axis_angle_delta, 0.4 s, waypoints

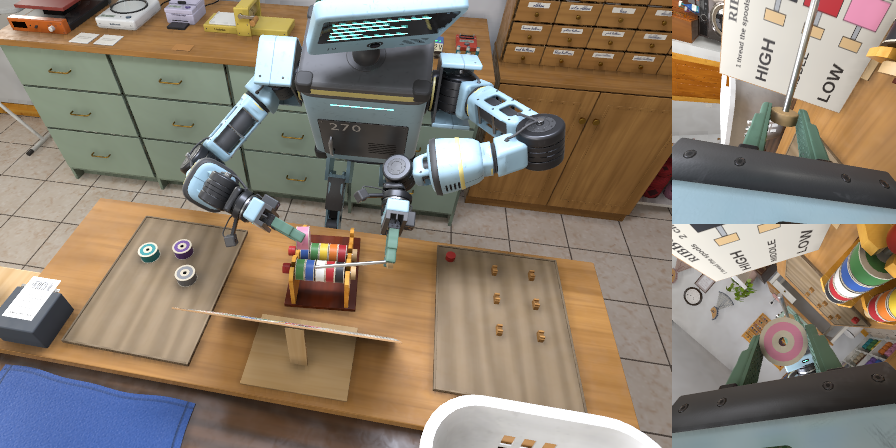R 582 -84 235, 27 92 -29, -56 -9 -82, 51. L 589 115 206, 91 -1 -41, -40 -7 -91, 30. Base. Camera 1198 96 955, -68 -11 -73, -16 99 0

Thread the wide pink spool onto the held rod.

right position: 3.1 0.6 -2.2; gripper: 4.1
left position: -0.7 0.0 0.7; rotation: -0.69 -0.72 -0.11 0.1; gripper: 0.0
base: 0.0 0.0 0.0
